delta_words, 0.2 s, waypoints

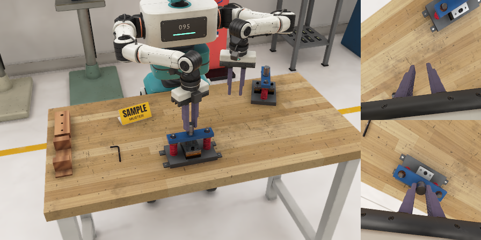R 23 835 1095, 0 100 0, 81 0 58, 25. L 201 790 1252, 0 100 0, -99 0 14, 31. Base. Camera 976, -1 59 80, 100 1 0

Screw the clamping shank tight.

R up 1 cw 52 close 25 L right 0 tipnear 1 B500500500
